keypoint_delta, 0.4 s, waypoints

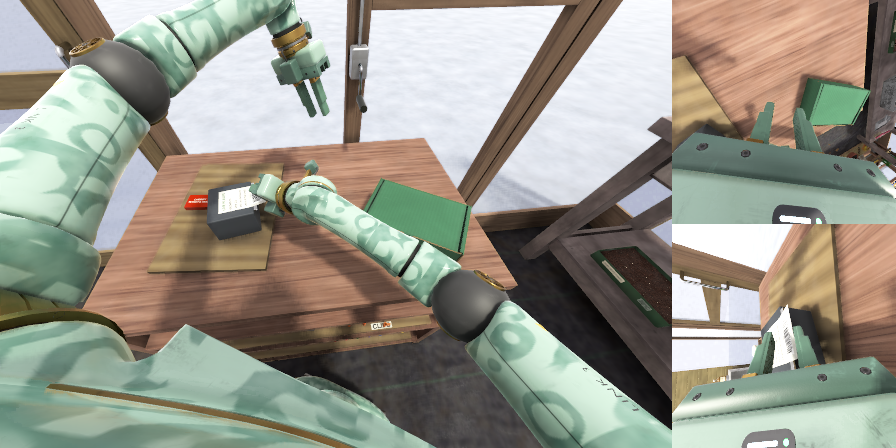R -188 396 401, -72 43 55, 60 78 17, 28. L -43 259 536, 33 94 -7, 83 -33 -45, 28. Base. Camera 501, 0 80 61, 100 0 0

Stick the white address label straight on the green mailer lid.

R498496500498497499503504500 L500500500 B500500500
